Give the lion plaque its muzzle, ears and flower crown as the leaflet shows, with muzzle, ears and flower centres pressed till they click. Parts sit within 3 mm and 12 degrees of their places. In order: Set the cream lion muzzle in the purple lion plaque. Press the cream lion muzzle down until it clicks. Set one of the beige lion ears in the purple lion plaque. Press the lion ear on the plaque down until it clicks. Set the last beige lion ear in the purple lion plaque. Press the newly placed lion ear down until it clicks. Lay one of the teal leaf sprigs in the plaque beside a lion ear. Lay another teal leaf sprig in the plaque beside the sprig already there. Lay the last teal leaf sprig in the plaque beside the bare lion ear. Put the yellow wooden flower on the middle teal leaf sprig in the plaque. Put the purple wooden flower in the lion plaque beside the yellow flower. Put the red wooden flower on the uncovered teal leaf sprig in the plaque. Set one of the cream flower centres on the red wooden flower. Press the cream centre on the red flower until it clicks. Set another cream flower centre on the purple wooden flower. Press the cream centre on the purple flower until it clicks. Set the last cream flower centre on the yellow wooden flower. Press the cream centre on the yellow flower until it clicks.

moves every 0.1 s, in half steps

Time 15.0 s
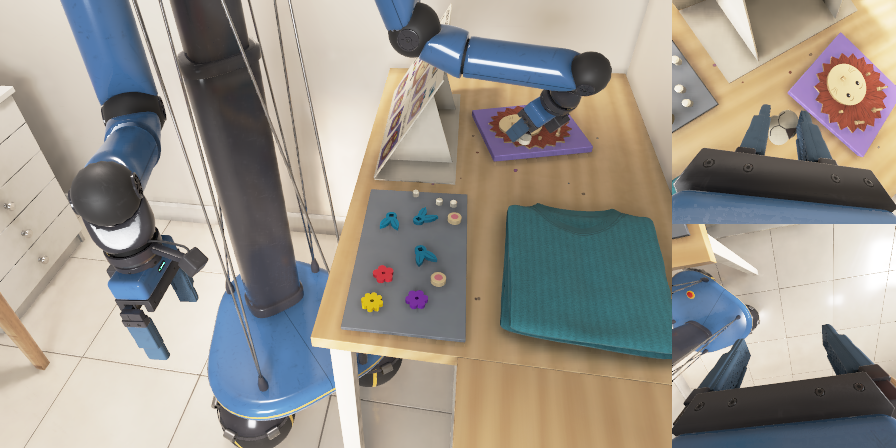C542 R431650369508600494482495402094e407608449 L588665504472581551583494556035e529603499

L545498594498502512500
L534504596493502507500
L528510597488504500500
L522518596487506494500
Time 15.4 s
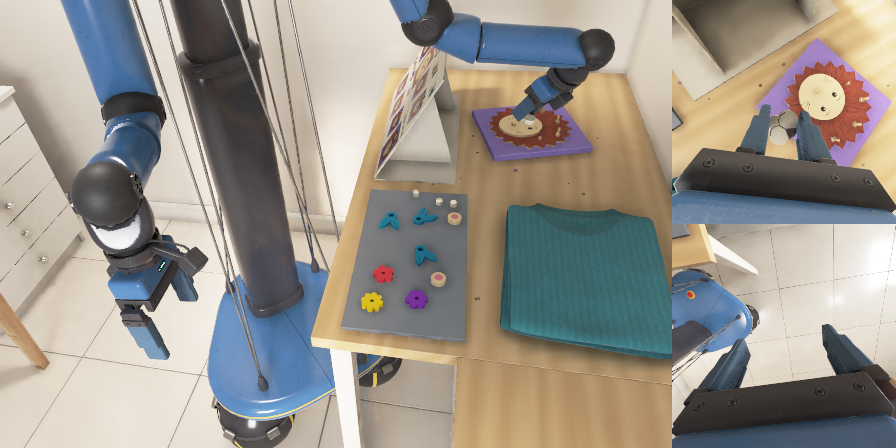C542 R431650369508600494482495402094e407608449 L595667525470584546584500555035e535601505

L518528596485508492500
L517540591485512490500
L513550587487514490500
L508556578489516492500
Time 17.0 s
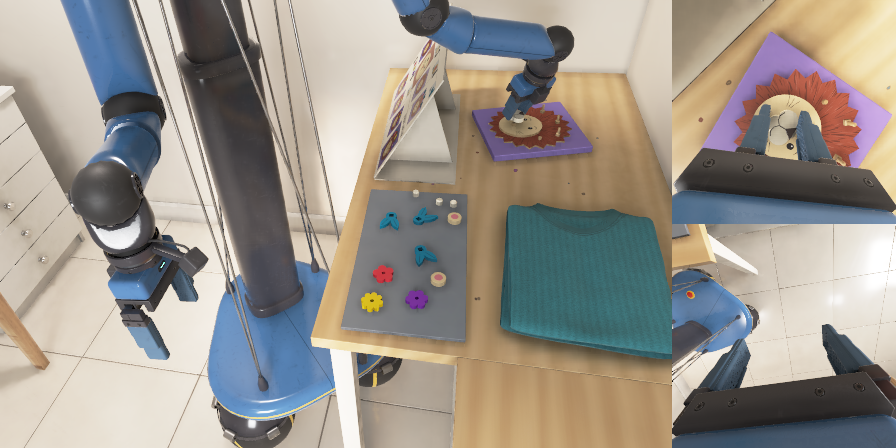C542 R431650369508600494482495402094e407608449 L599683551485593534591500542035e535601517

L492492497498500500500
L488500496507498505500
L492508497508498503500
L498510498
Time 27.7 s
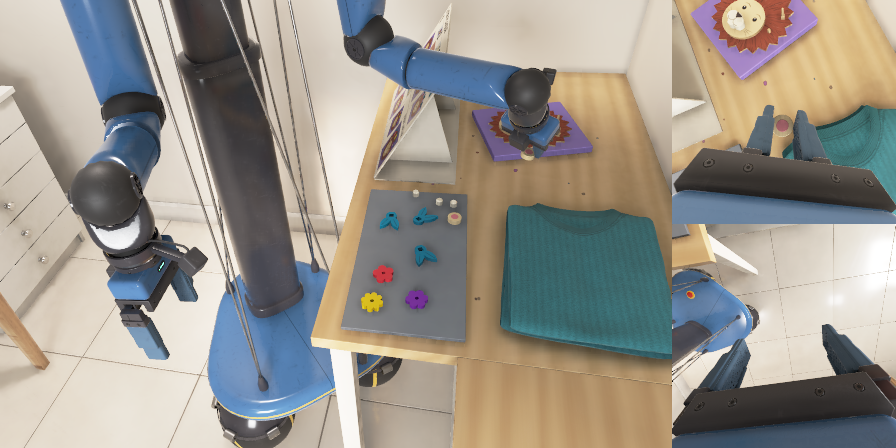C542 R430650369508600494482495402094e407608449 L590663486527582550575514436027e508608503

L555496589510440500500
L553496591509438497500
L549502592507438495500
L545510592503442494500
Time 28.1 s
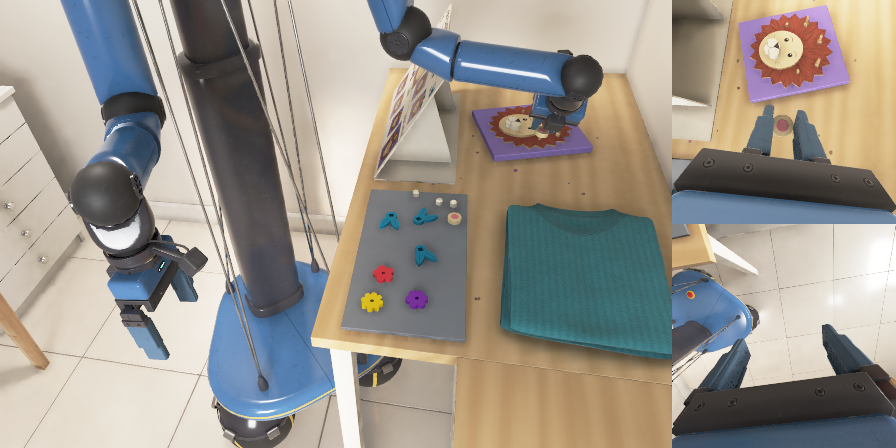C542 R430650369508600494482495402094e407608449 L601664506502579561596515477027e525604499

L541522589499454492500
L538536587498464490500
L530550583494474487500
L525558579492484487500
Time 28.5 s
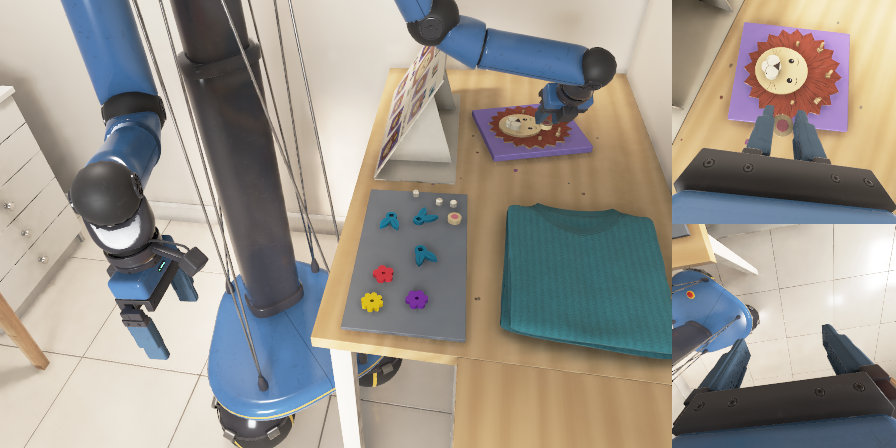C542 R431650369508600494482495402094e407608449 L609673524493581558600507502027e538599502

L518560571490492486500
L511558560490496486500
L507544535493498491500
L502528510
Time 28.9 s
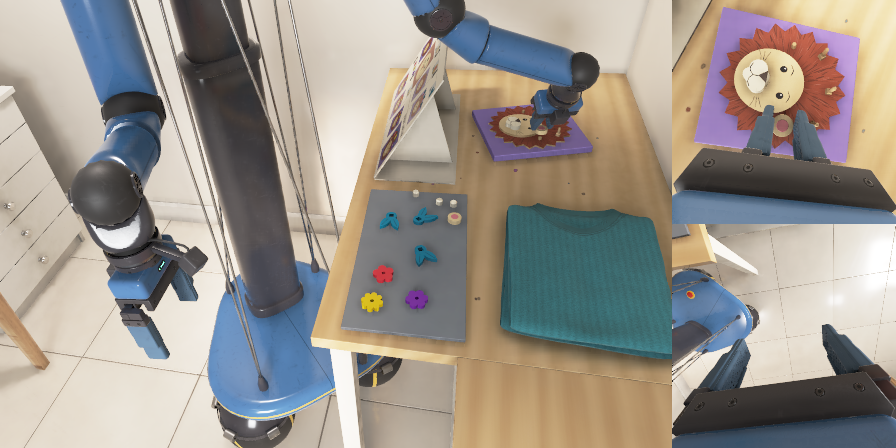C542 R430650370508600494482495402094e407608449 L611684535497585553600500505027e541598507

L500514500
hold
hold
hold
hold
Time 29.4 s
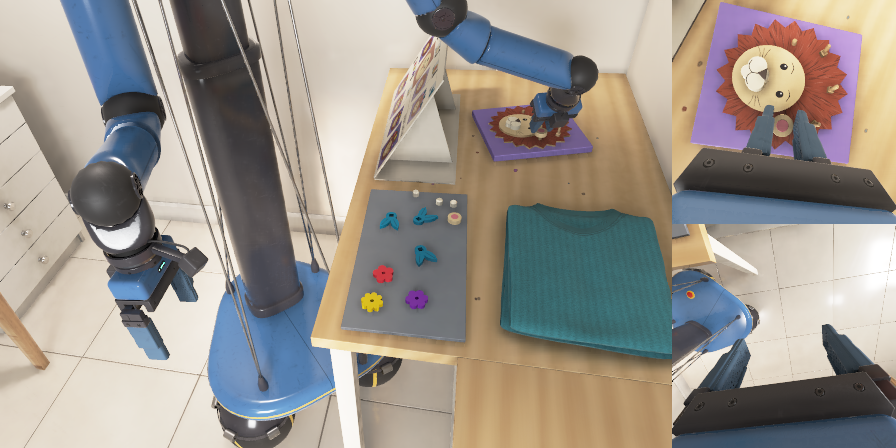C542 R430650369508600494482495402094e407608449 L611685535497585553600500505027e542597507

hold
hold
L500504500
L502510502
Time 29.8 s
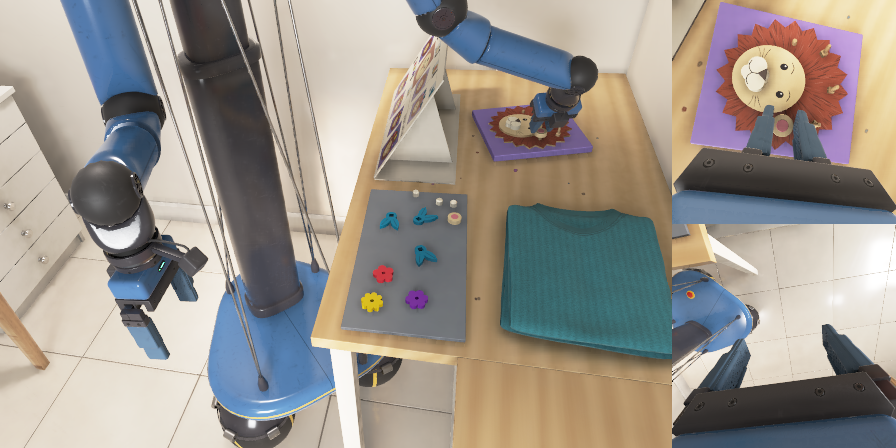C542 R430650369508600494482495402094e407608449 L611685535497585553600500505027e543597507

L502516502
L500520500
L500514500
L500506500
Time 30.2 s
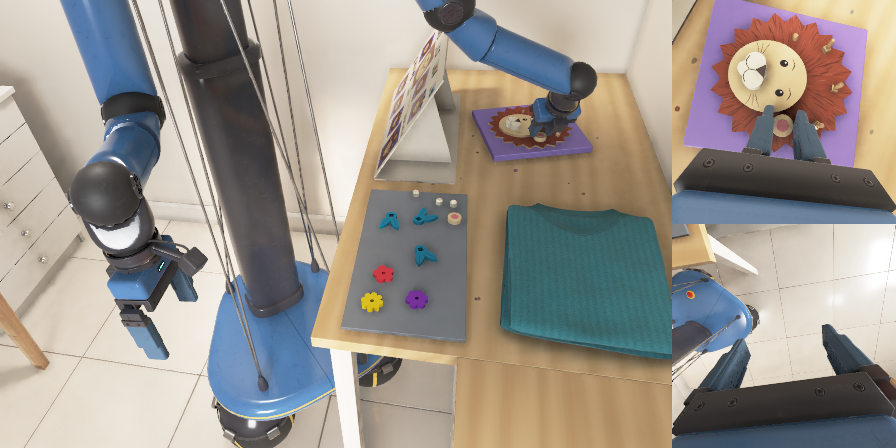C542 R430650369508600494482495402094e407608449 L611688535497585553600500505027e546595507

hold
hold
L500506500498500500512
hold
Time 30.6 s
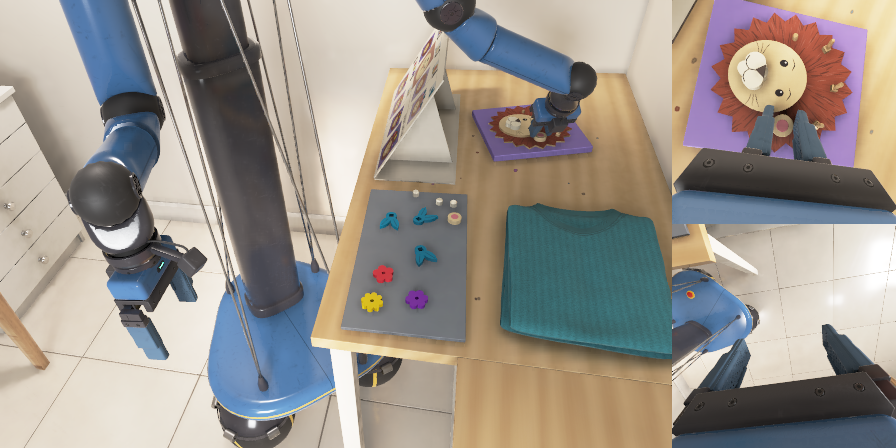C542 R430650369508600494482495402094e407608449 L611688535497585553600500505027e546595507

hold
L500506502500500500500
hold
L500502500
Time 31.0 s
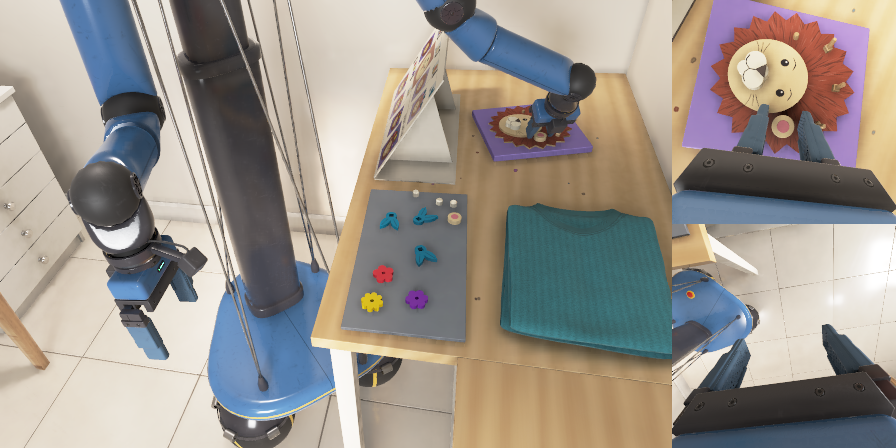C542 R430650369508600494482495402094e407608449 L611689535497585553600500505039e546595507

L500496500
L496486499
L490476499
L474482498
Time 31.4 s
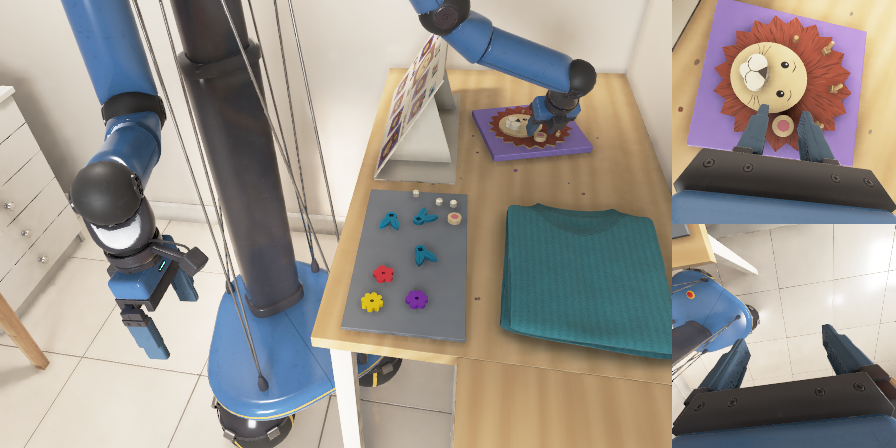C542 R431650369508600494482495402094e407608449 L611686535497585553600500505039e542597507

L462496500
L471512502
L492522501
L500526500
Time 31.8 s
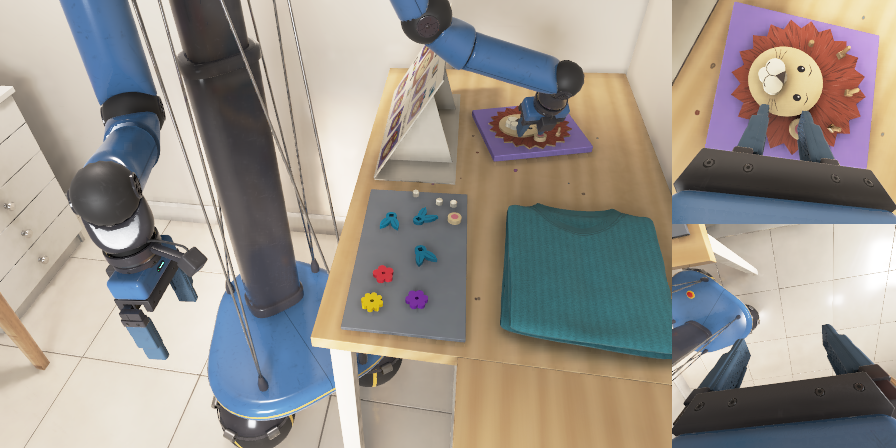C542 R430650369508599494482495402094e407608449 L605687535497585553600500505038e536600508

L500532500
L500532500
hold
hold
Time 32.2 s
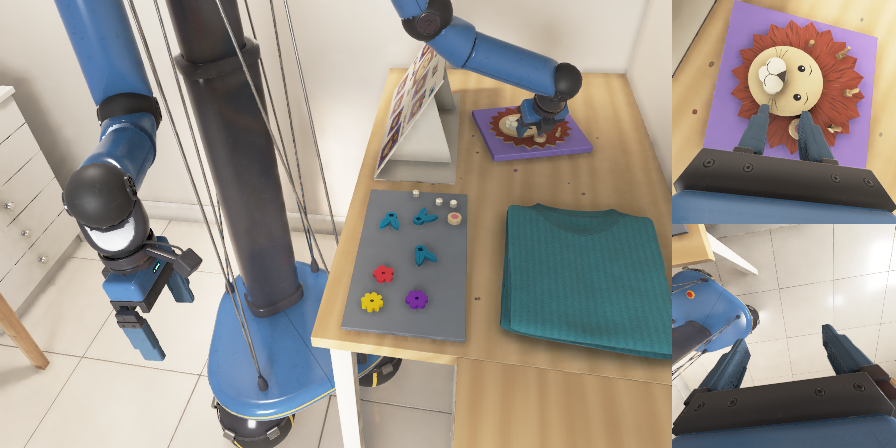C542 R429650369508599494482496402094e407608449 L605687535499584554600497505038e537600507

hold
L500502502497502506509
L498470498499502508500
L493442479512504512500
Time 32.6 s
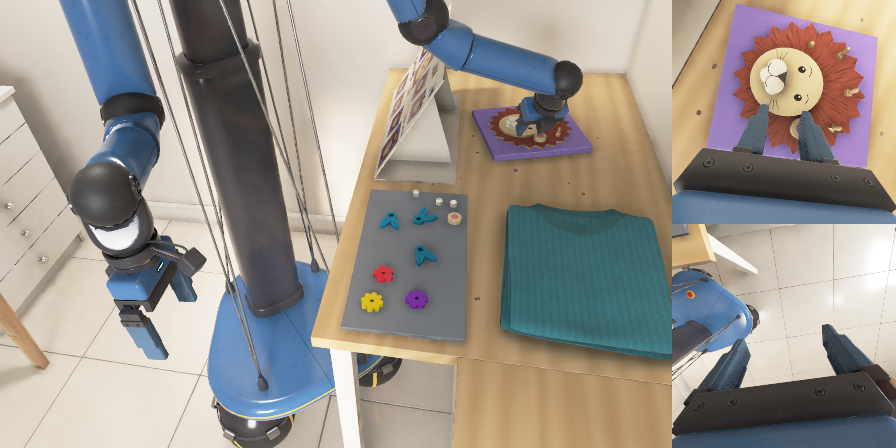C542 R430650369508600494482495402094e407608449 L605685535498584554600500505042e534602507

L482430455526512514500
L473428437532522515500
L471428427531532511500
L463446422523546508500
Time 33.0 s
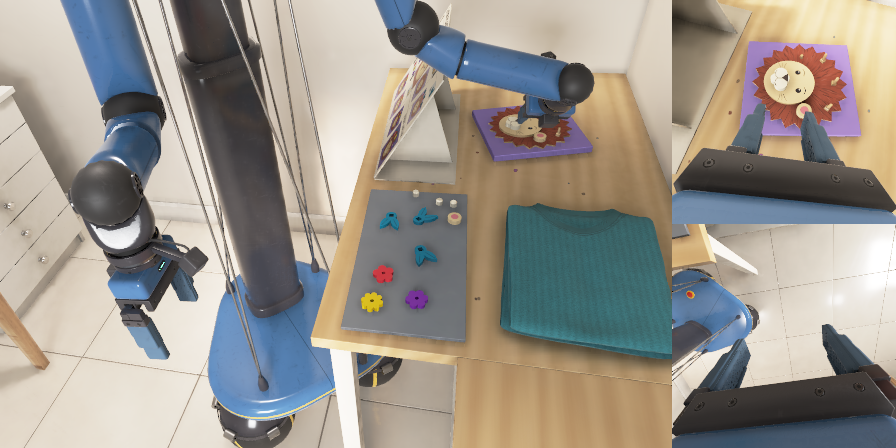C542 R430650369508600494482495402094e407608449 L600669522501571571599509490047e527604502

L458468419511558506500
L449486422499566506500
L443496425489568506500
L432506425482566511500
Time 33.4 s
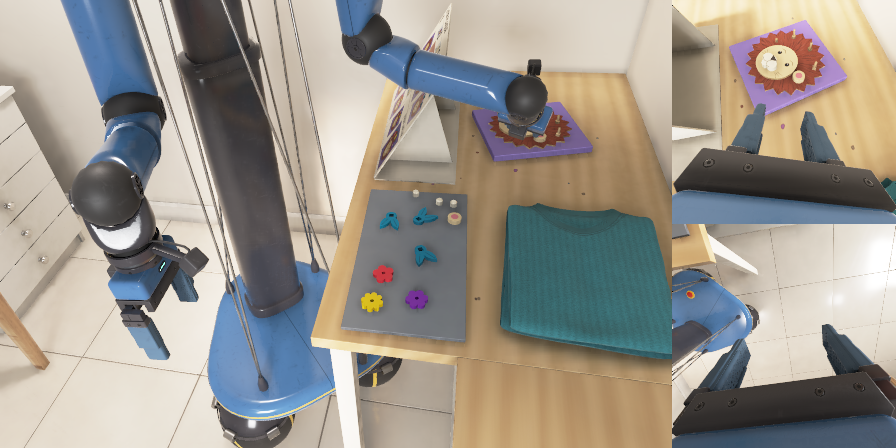C542 R431650369508600494482495402094e407608449 L590665504531571563583513445047e504608507

L427512422478564515500
L423518422477564517500
L422524426479564519500
L420530427481564519500
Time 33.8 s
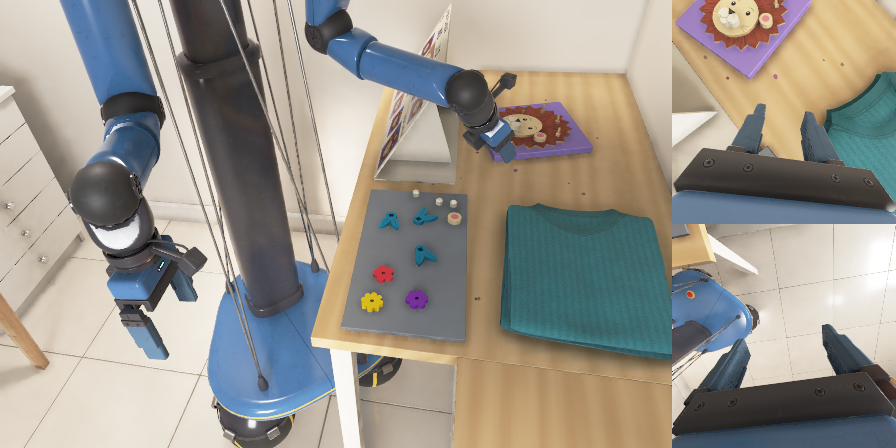C542 R430650369508600494482495402094e407608449 L573669487545584532546510412047e487607520

L416532425481564517500
L418540427483562516500
L423548432486560514500
L437550446491552509500
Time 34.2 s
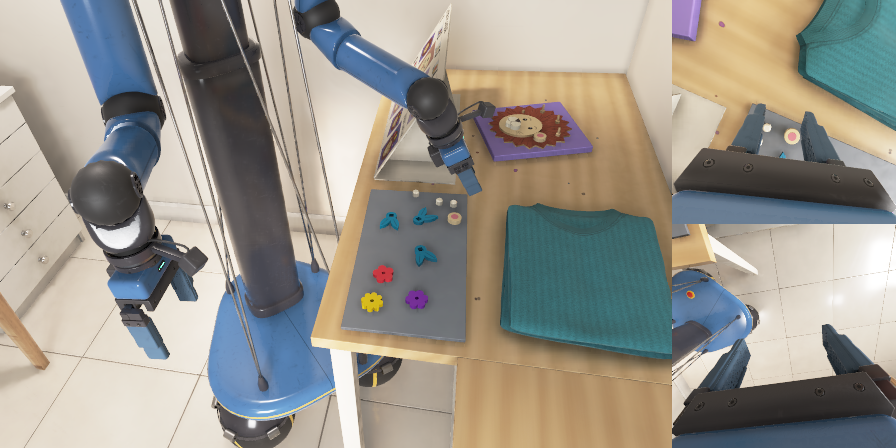C542 R430650369508600494482495402094e407608449 L556678472542591501500502400047e482604531

L455546463495542503500
L475528480500524502500
L491508493500508502500
hold
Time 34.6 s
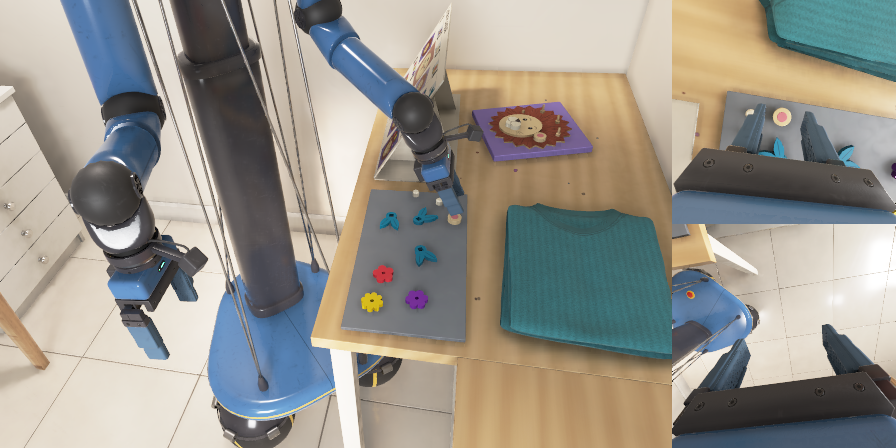C542 R431650369508600494482495402094e407608449 L549684466540591492480500402047e483604533

hold
L504526499
L508550499
L508546499
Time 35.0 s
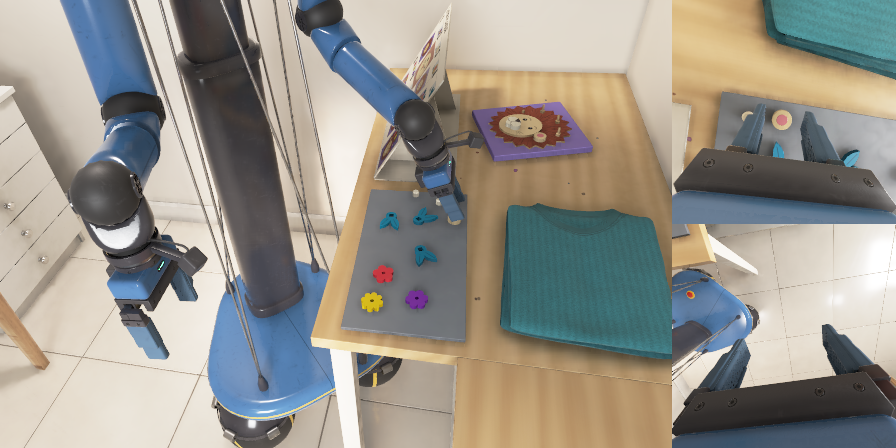C542 R430650369508600494482495402094e407608449 L550689466540591492480500402047e484605531

L506528499
L502514498
hold
hold
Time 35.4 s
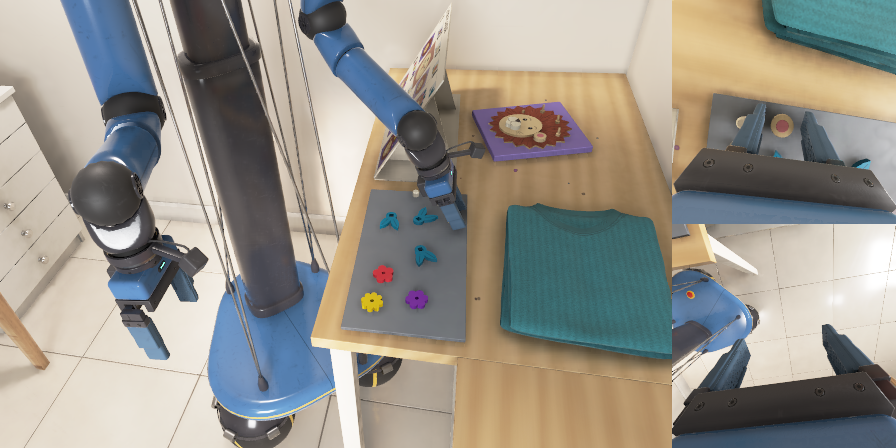C542 R431650369508600494482495402094e407608449 L551694466540591492480500402047e485605529

hold
L500500500500500500460
L500500500500500500460
L500500500500500500460
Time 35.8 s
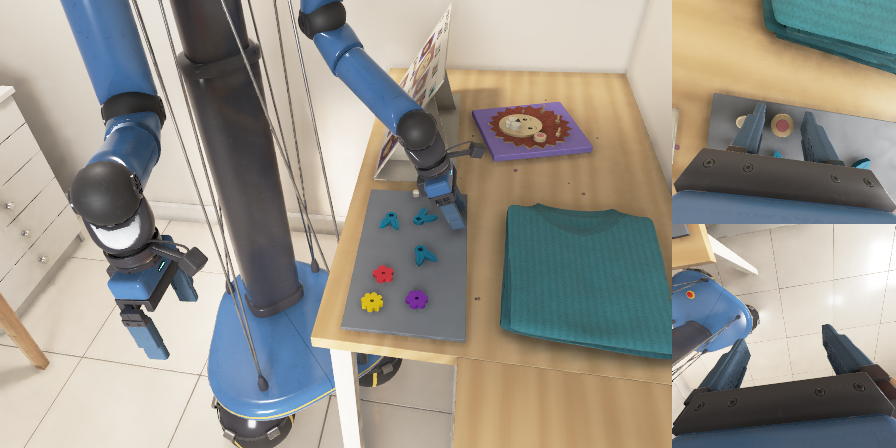C542 R430650369508600494482495402094e407608449 L551693466540591492480500402040e485605529

hold
L500498500500500500467
hold
L500496500
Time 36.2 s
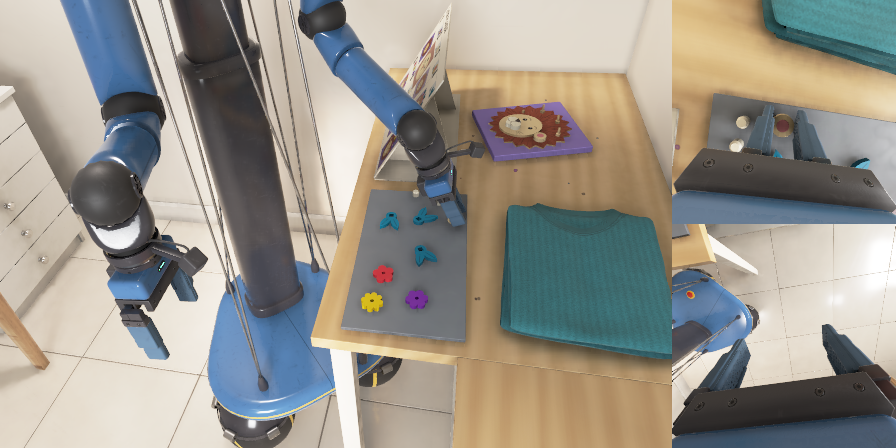C542 R430650369508600494482495402094e407608449 L551693466540591492480500402028e485605529

L500478500
L503456505500496500500
L517442519501480504500
L535436534503462509500
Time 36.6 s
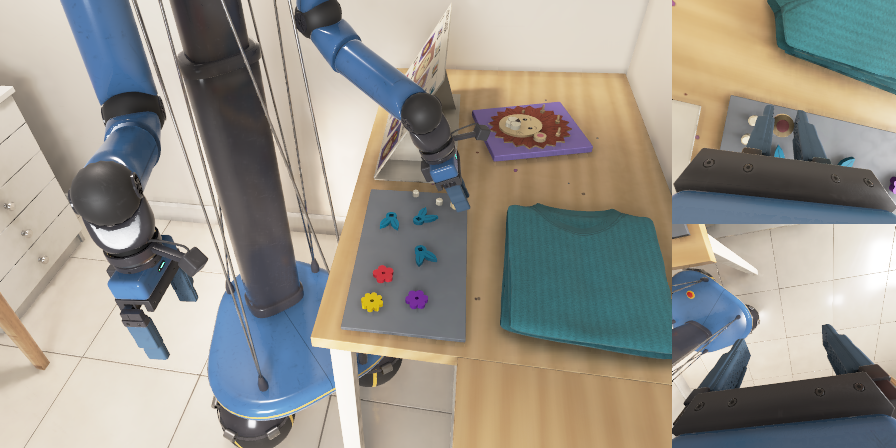C542 R430650369508600494482495402094e407608449 L554683469538592496491500400028e483605530

L549436550508450511500
L555440563516446513500
L558448573522448513500
L559456580524450514500
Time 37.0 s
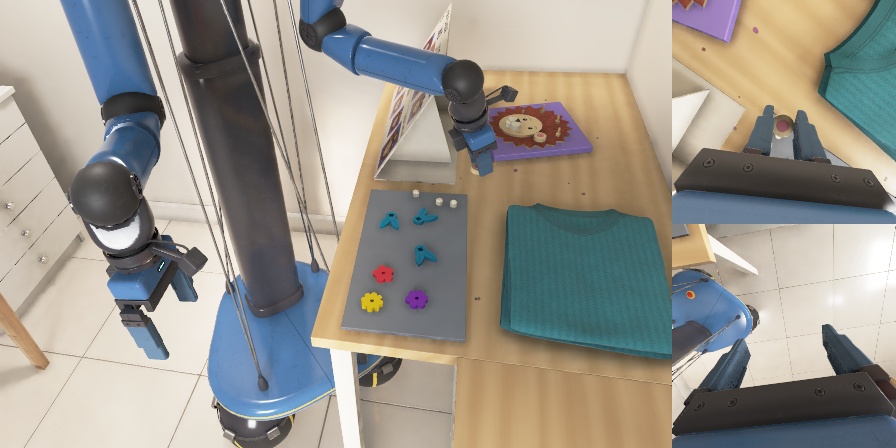C542 R430650369508600494482495402094e407608449 L565671483526595520529512405028e485607521

L559460582521454509500
L556464583516458504500
L554468585506462499500
L554472587499466494500
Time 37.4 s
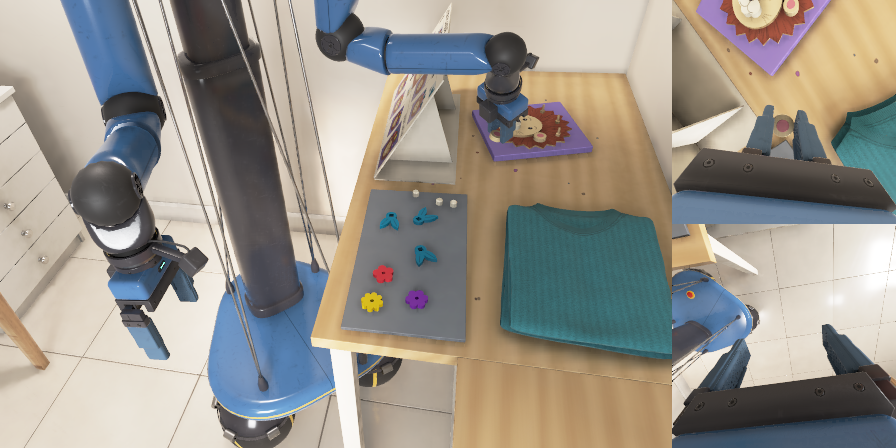C542 R431650369508600494482495402094e407608449 L578663501515593533556519419028e494608512

L552474587491468491500
L551478589488468488500
L551482589483468489500
L549486588481466491500
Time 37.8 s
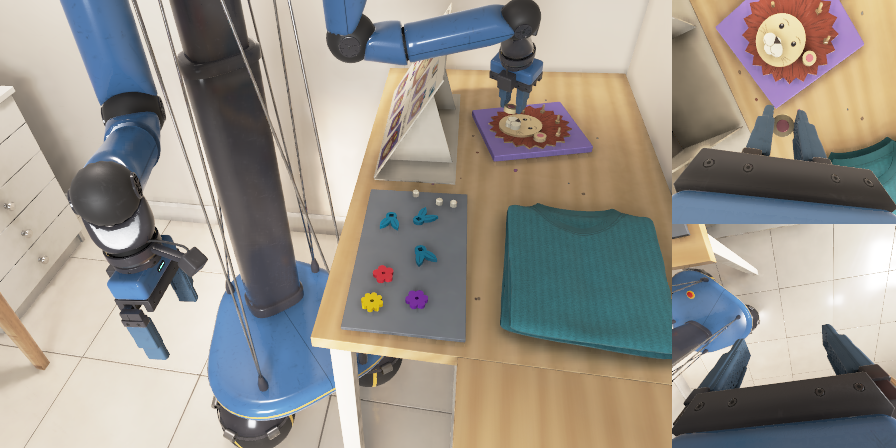C542 R430650369508600494482495402094e407608449 L589659521514596525575506434028e499608510

L547494588482466495500
L547504590486468500500
L547514590489468504500
L544526585493468507500
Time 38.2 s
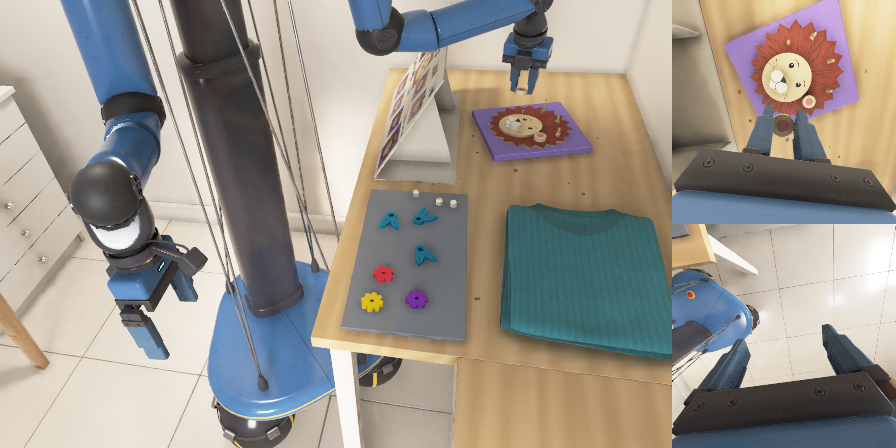C542 R430650369508600494482495402094e407608449 L599661540508598518589501455028e514607512

L540540583501470506500
L538552581510470501500
L533562578519472497500
L528568571523476493500
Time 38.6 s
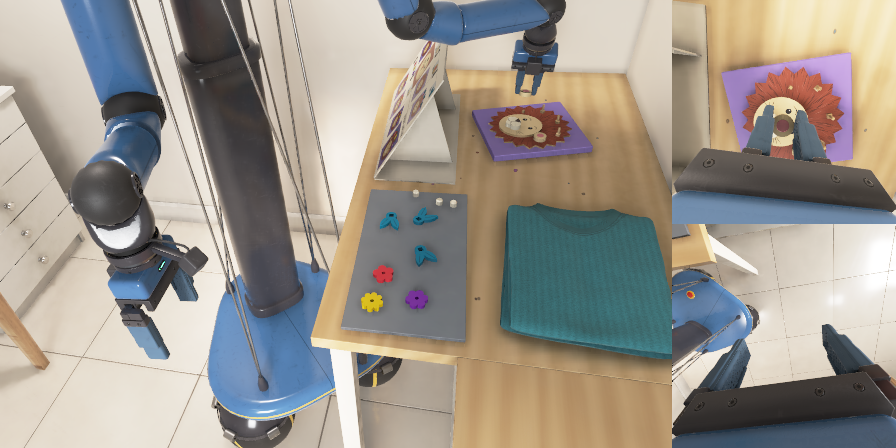C542 R431650369508600494482495402094e407608449 L607673558502596527597505476028e529603519

L525568564524482487500
L521564552524488485500
L512546528516494490500
L505528507
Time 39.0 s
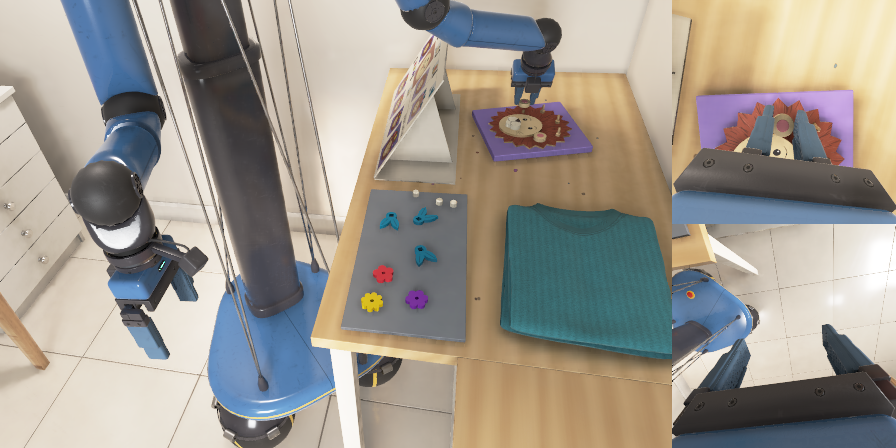C542 R431650369508600494482495402094e407608449 L610685567506592540599500484028e536600522

L500512498
L498504498
hold
hold
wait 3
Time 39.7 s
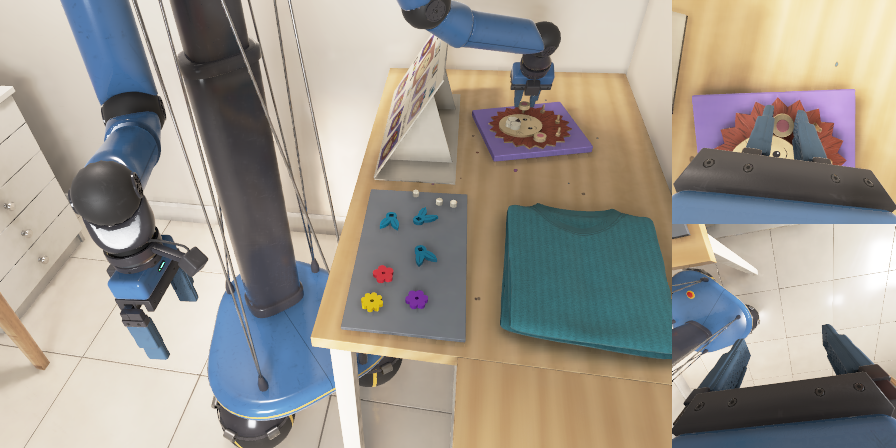C542 R431650369508600494482495402094e407608449 L610686567506592540599500484028e537599522

L500504500
L500510498
L500518498
L502520500
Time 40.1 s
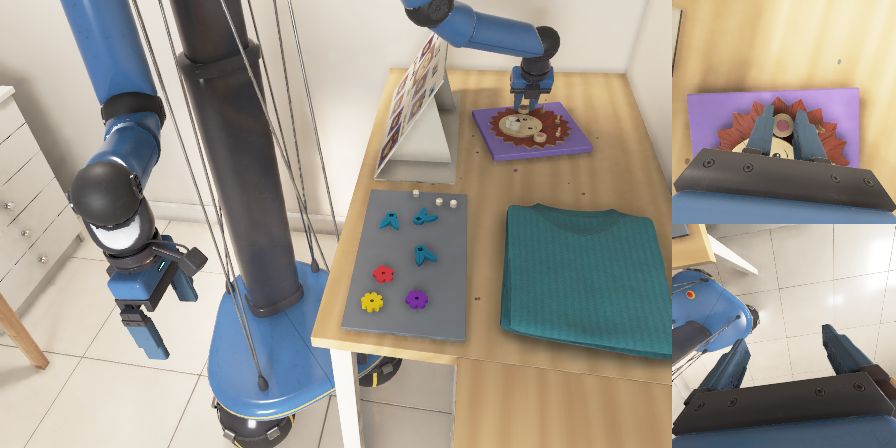C542 R430650369508600494482495402094e407608449 L610689567507591540599500484028e539598522

L500514500
hold
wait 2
L500506500500500500511
hold
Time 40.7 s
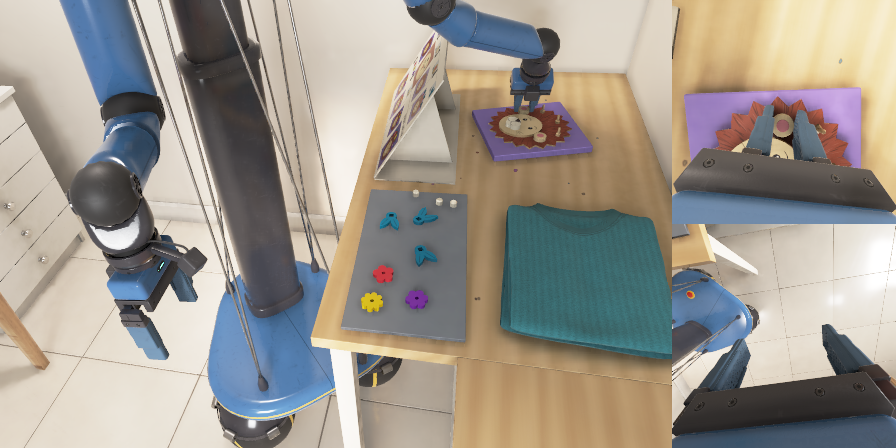C542 R430650369508600494482495402094e407608449 L610690567507591540599500484028e540598522

hold
hold
hold
hold
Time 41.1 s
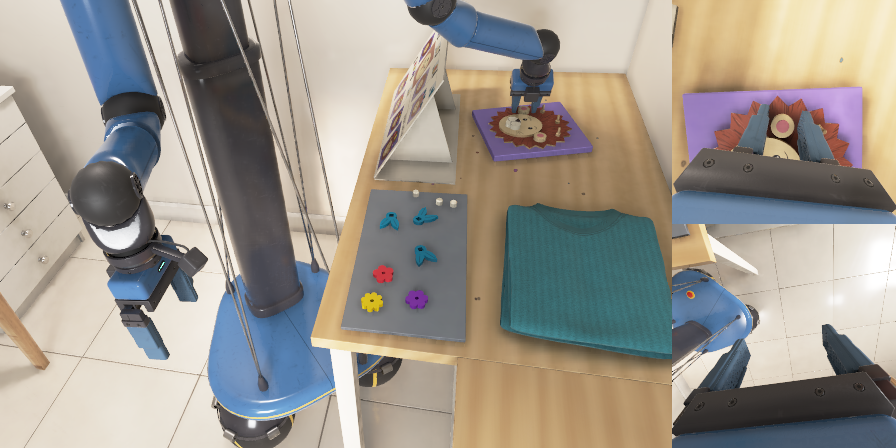C542 R430650369508600494482495402094e407608449 L610690567506591540599500484039e540598522

L500498500
L502482500
L508468499
L523476497
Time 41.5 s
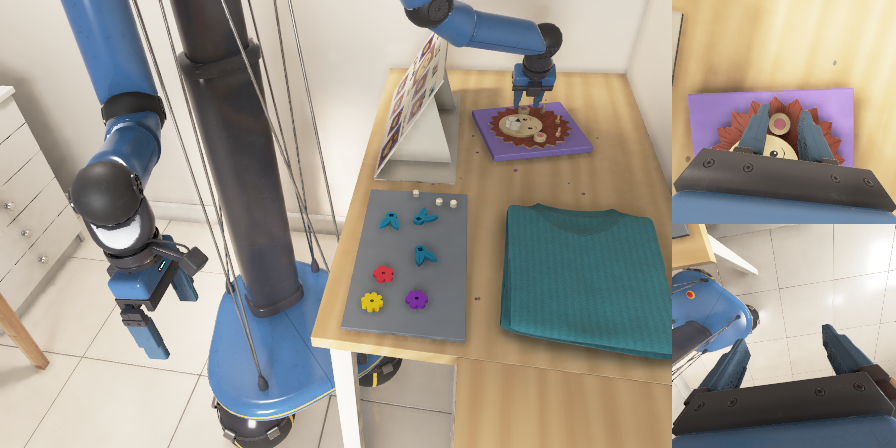C542 R430650369508600494482495402094e407608449 L612686566507591540599500484039e538599522

L537494497
L529512498
L514522500
L504526501
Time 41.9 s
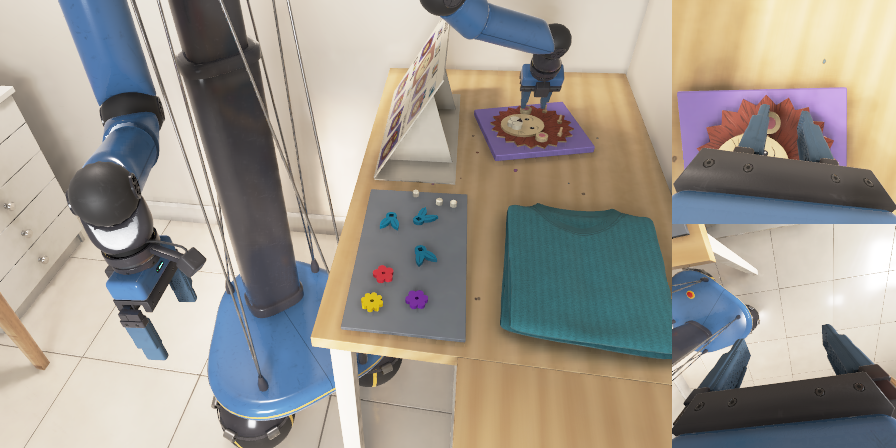C542 R430650369508599494482495402094e407608449 L616687566506591540599500484038e546594523

L504528501
L504528499
L504528499
hold
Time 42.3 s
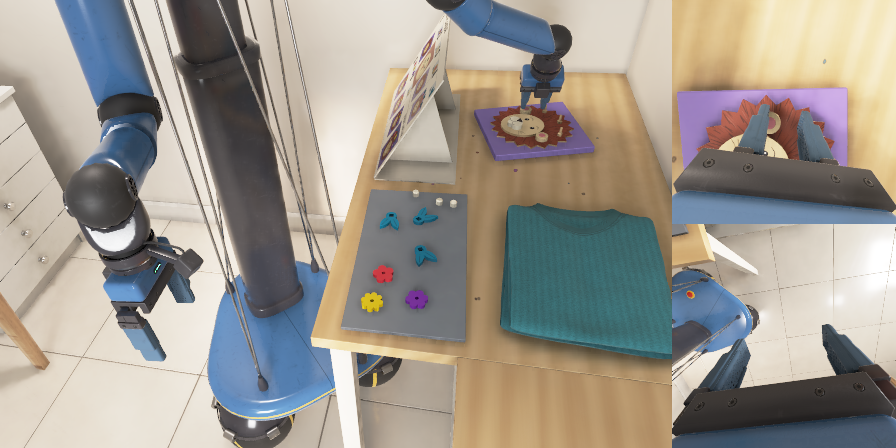C542 R429650369508599494482496402094e407608449 L616688566506591541599501484038e549592524

hold
L502500500498500498535
L500474498
L495448481495502503500
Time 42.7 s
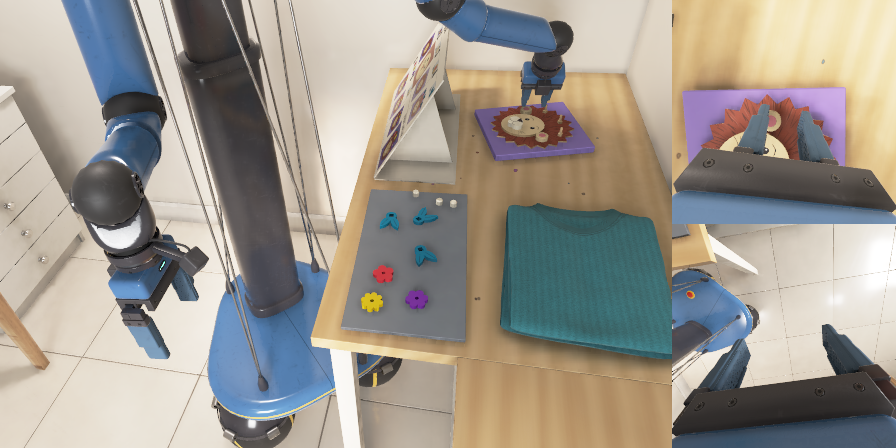C542 R431649370508600494482495402094e407608449 L616684565505592540599502484045e544596522

L482432459494504511500
L470428441494506515500
L468428430492510515500
L467432422489514517500
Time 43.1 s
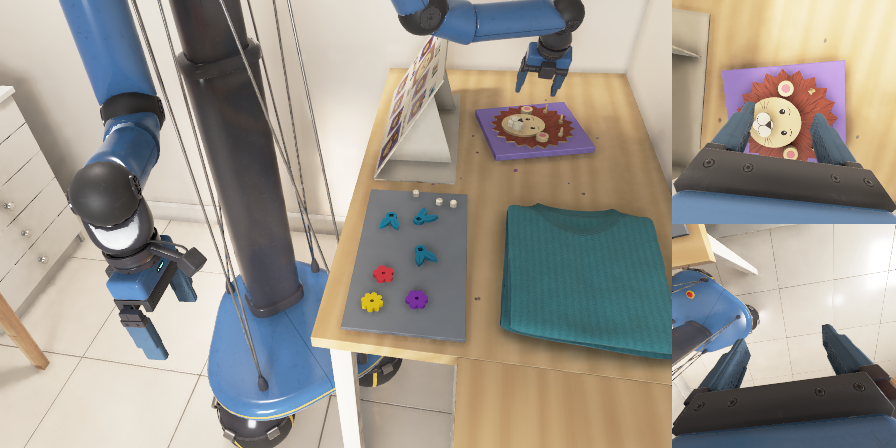C542 R430650369508600494482495402094e407608449 L610668552498594535597511477073e535601517

L466442418489516517500
L464452416492520513500
L458460413494524511500
L451468410497528508500
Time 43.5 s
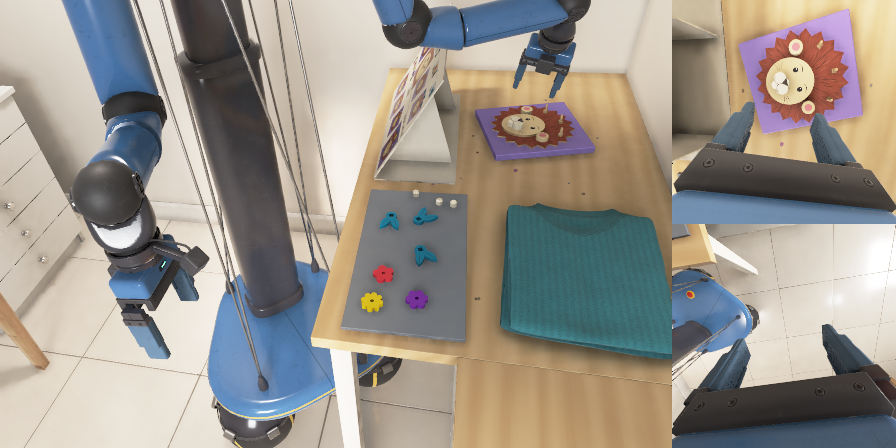C542 R431649369508600494482495402094e407608449 L602658533495595530590517461073e526604512

L447478409499530504500
L447486411502532498500
L444494413505534495500
L444500415507538493500
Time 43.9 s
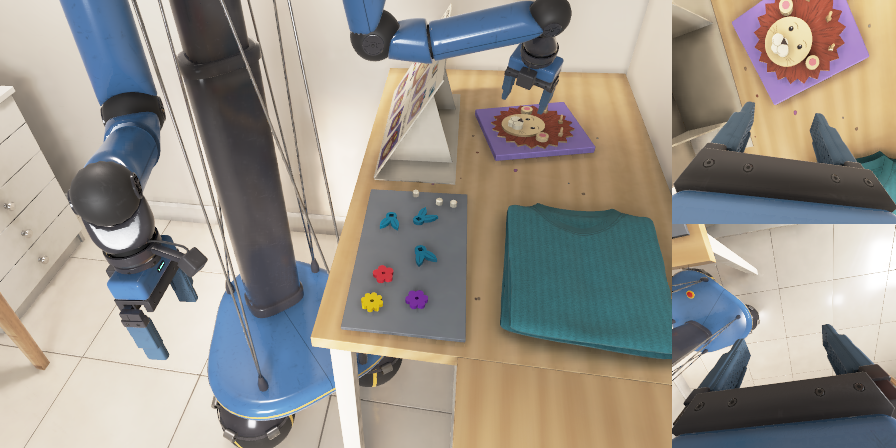C542 R430650369508600494482495402094e407608449 L590656513505594534578517440073e511608508

L442502416507540491500
L439504420508542489500
L435508421508544487500
L433510423508548487500
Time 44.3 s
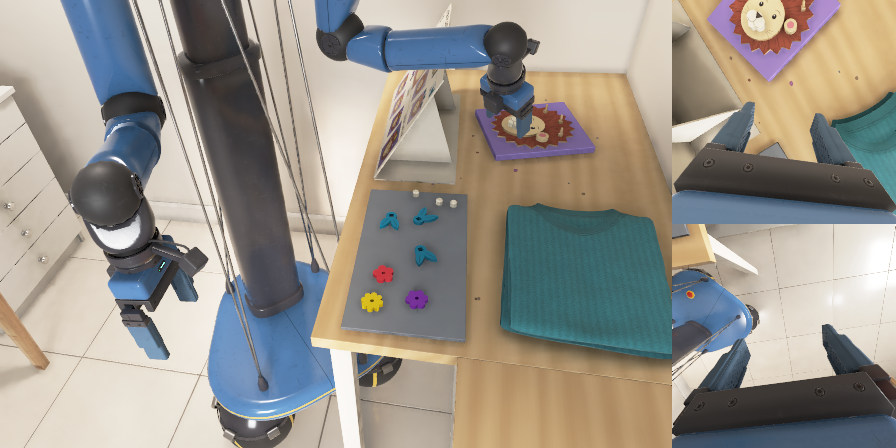C542 R430650369508600494482495402094e407608449 L577657495525590535556516419073e494608512

L430512427506550489500
L425518432501550492500
L420522437499552494500
L413526446494552497500
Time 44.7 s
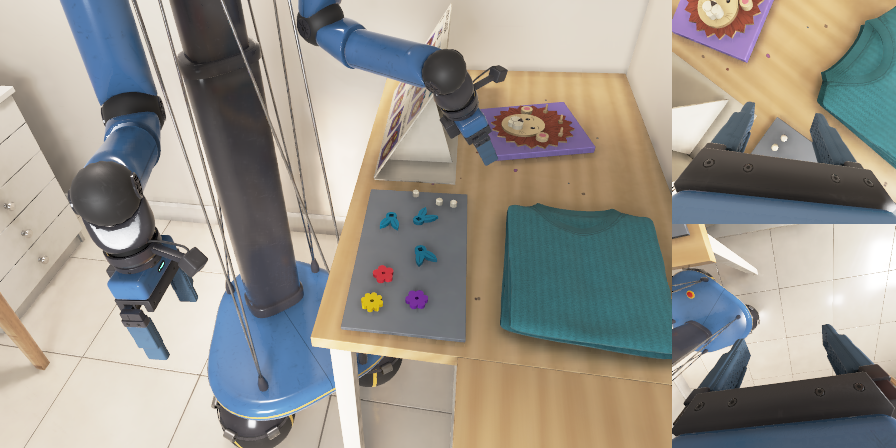C542 R430650369508600494482495402094e407608449 L560661481543587523522515404073e484606526

L408528454490550502500
L403530461487550506500
L400532467487550508500
L399536473489552508500
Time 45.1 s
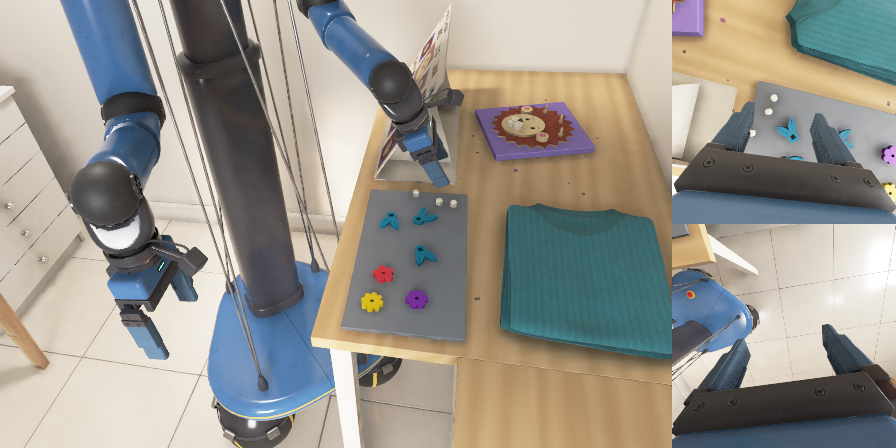C542 R430650369508600494482495402094e407608449 L539668472544590499484507402073e484600544

L400542477488552510500
L404552481491554509500
L411558487495554507500
L426556493497548506500
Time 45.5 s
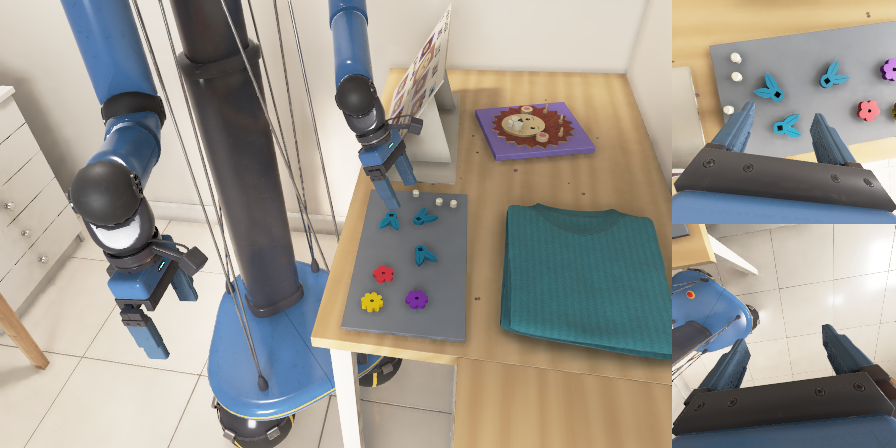C542 R430650369508600494482495402094e407608449 L519679468535591479447501415073e498596555

L444546498497538504500
L465526501500524502500
hold
L498502502
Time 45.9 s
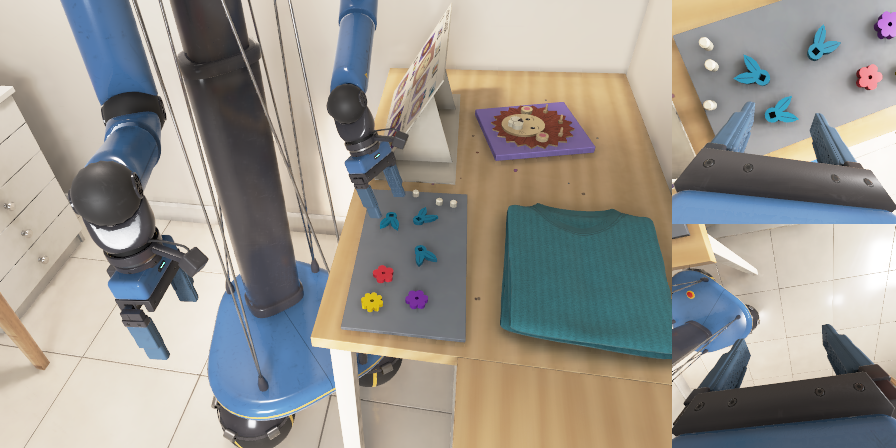C542 R431650369508600494482495402094e407608449 L513684468531591474435500424073e506596555

hold
L500502500
L503524496
L505548493
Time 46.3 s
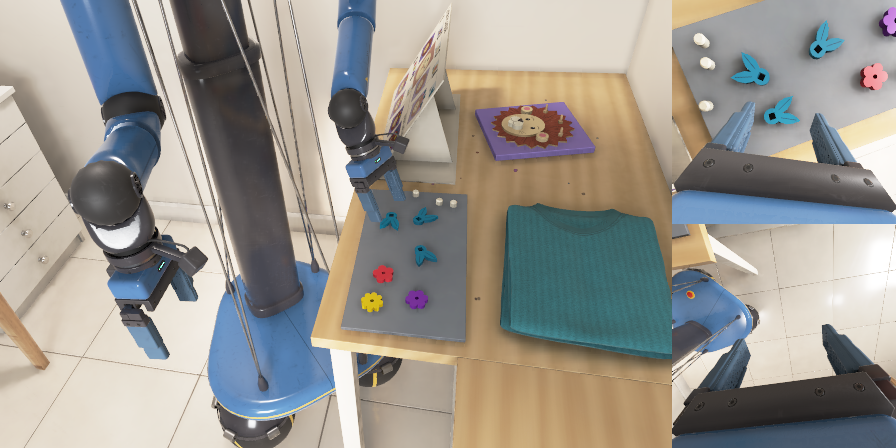C542 R430650369508600494482495402094e407608449 L514688468531592474435500424073e505597554

L507544493
L505528495
L502514498
L500504500
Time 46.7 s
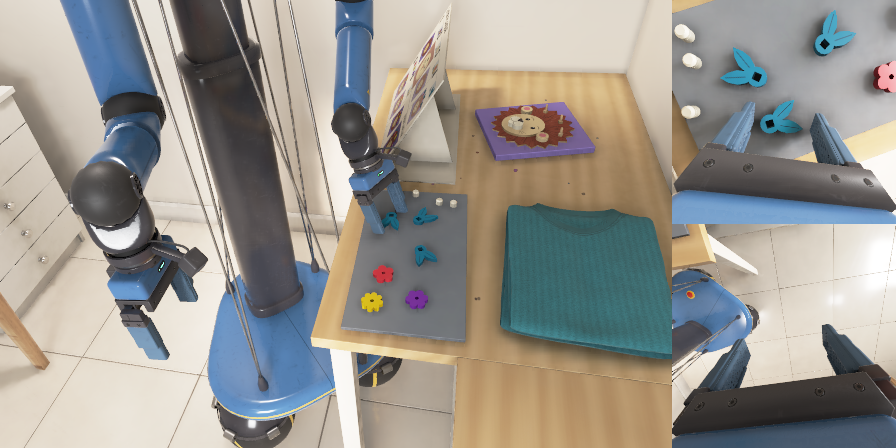C542 R430650369508600494482495402094e407608449 L515694467531592474435500424073e503599550

hold
hold
L500500500500500500460
L500500500500500500460
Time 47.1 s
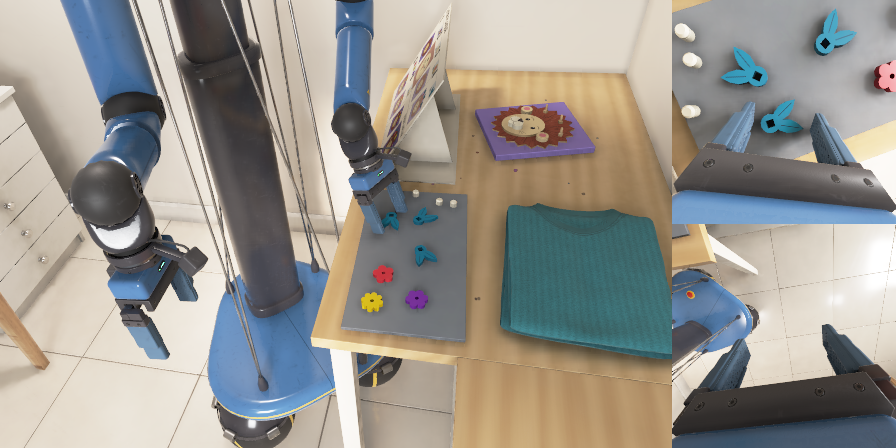C542 R430650369508600494482495402094e407608449 L515694467531591474435500424071e503599550

L500500500500500500460
L500498500500500500460
L500498500500500500490
L500500500500500500490
L500498500500500500490
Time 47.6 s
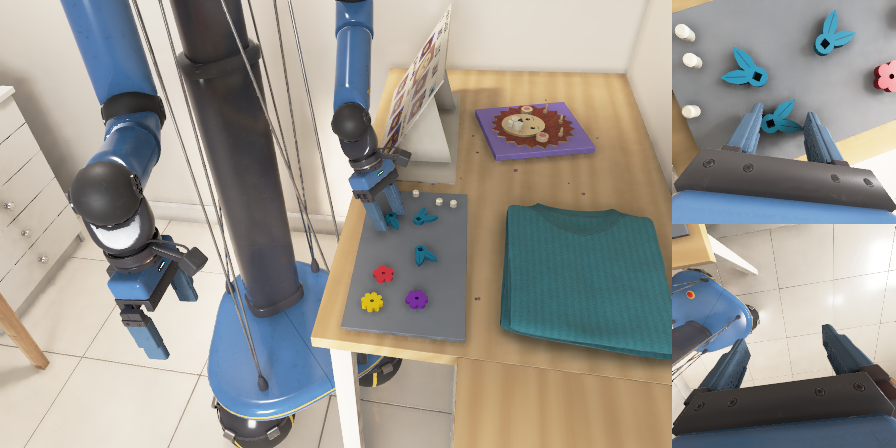C542 R430650369508600494482495402094e407608449 L515694467531592474435500424054e503599550

L500478500
L502456502500498500500
L519444505498488500500
L541440508498474500500
